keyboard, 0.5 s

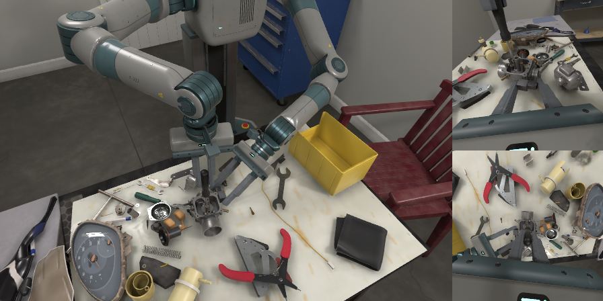R -48 604 455, 0 100 0, -99 0 -16, 19. L -13 766 525, -68 52 -51, -60 -1 80, 54. Camera 815, 0 74 68, 100 -1 0

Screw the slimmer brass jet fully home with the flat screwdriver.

R> d2 w2 q52 x19 L> x6
